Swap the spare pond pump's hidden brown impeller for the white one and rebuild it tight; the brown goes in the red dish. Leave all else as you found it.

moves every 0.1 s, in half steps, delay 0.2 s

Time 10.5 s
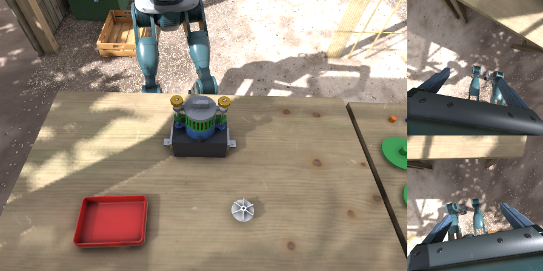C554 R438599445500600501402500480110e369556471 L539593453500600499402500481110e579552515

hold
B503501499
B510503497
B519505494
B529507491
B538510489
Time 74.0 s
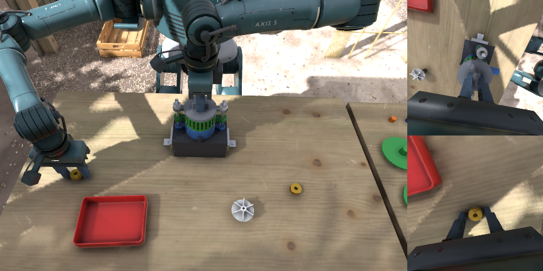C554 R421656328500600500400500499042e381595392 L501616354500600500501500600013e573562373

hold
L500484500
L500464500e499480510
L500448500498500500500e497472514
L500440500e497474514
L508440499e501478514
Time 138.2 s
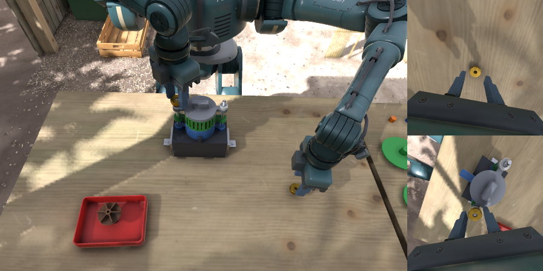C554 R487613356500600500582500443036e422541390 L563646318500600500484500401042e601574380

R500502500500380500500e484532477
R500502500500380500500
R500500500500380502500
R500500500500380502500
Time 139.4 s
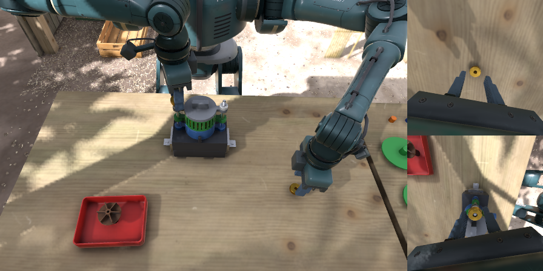C554 R487614356500600500451500587036e414563377 L563646318500600500484500401042e601574380

R500500500500378500500
R500500500500380500500
R500500500500380502500
R500500500500378502500e503518492
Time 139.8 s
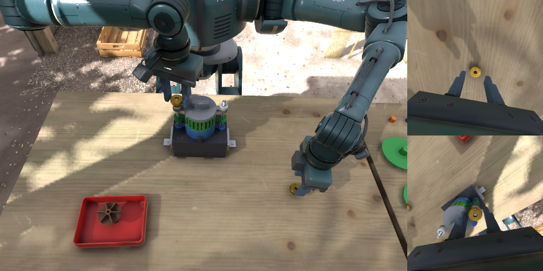C554 R487614356500600500402500517036e414568374 L563646318500600501484501401042e601574380

R500500500500386502482
R500500500500428500500
hold
R500500500500496500500
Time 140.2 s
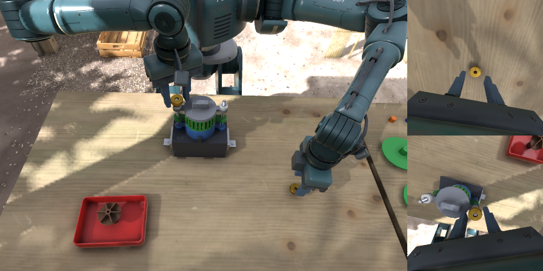C554 R487614356500600500416500445036e415572372 L563646318500600500484500401042e601574380

hold
hold
hold
hold
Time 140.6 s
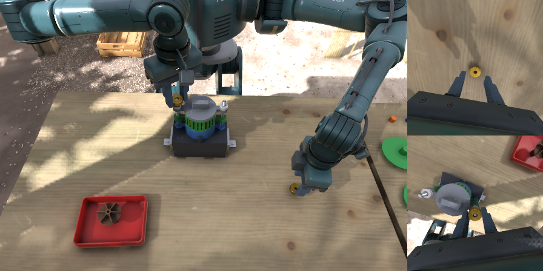C554 R487614356500600500417500444028e415572372 L563646318500600500484500401042e601574380

R500500500500550500500
R500500500500600500500
R500500500500620498500e499474510
R500500500500620498500
R502500500500620498500
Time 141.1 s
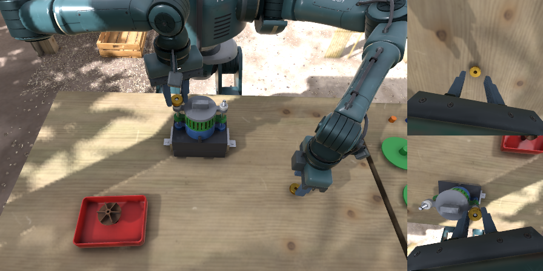C554 R487614356500600500400500498028e414569374 L563646318500600501484501401042e601574380

R502500500500622498500e501474512
R502500500500622498500
R502500500500622498500
R502500500498620498500e501470516
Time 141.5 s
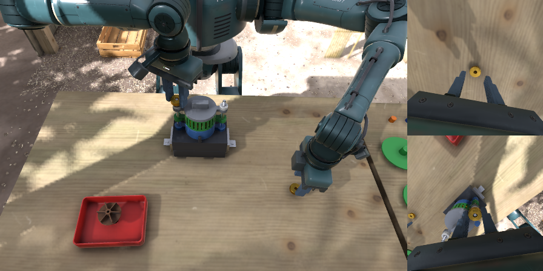C554 R487614356500600501428499569028e415564376 L563646318500600501484501401042e601574380

R502500500498622498500
R502500500498622498500
R502500500498620500500e505468518
R502500500498620500500
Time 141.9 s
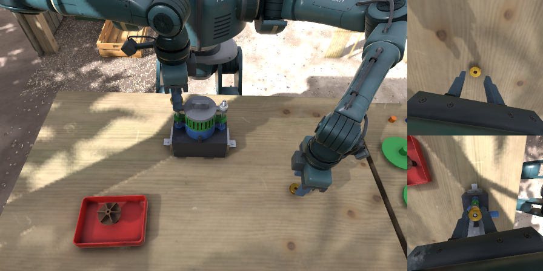C554 R487614356500600501509499600028e415558379 L563646318500600501484501401042e601574380

R502500500498622500500
R502500500498622498500e510464521
R502500500498620500500
R502500500500620500500
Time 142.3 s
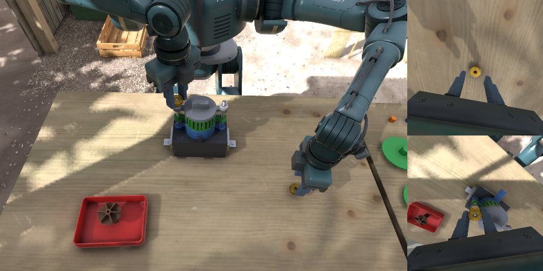C554 R487614356500600501583500555028e417551383 L563646318500600500484500401042e601574380

R502500500500622500500e518464525
R502500500500622500500
R502500500500620498500
R502500500500620498500e524464530
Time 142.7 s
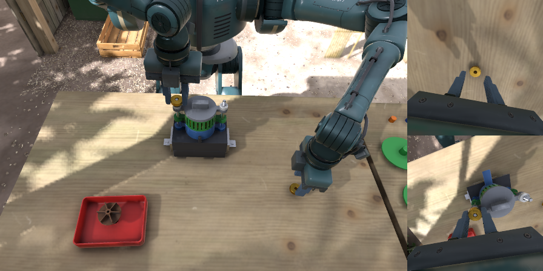C554 R487614356500600500595500470028e421543388 L563646318500600501484501401042e601574380

R502500500500622500500
R502500500498622500500
R502500500498612500500
R502500500500572498500
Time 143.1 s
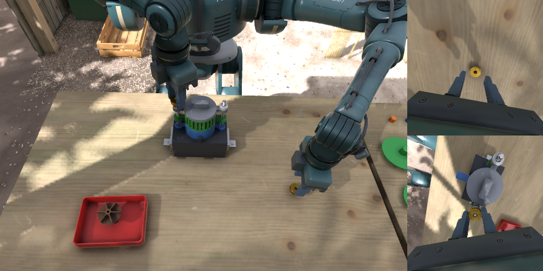C554 R487614356500600501536501407028e427536395 L563646318500600501484501401042e601574380

R502500500500520498510
R502500500500458500508
R500500500500412500500
R498500500500392500500
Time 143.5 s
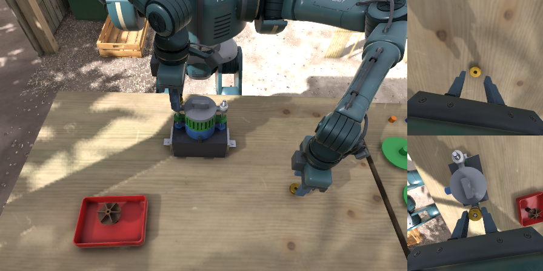C554 R487614356500600500499500400037e428534396 L563646318500600500484500401042e601574380

R498500500500388500500
R500500500500388500500e478530475
R500500500500390500500
R500500500498388500500
